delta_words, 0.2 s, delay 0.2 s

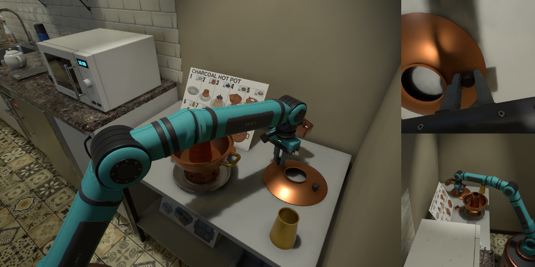R 277 618 659, 0 100 0, -54 0 84, 21. Base. Camera 666, -3 58 81, 100 5 0

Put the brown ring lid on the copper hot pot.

R left 1 up 88 near 1 ccw 2 close 21
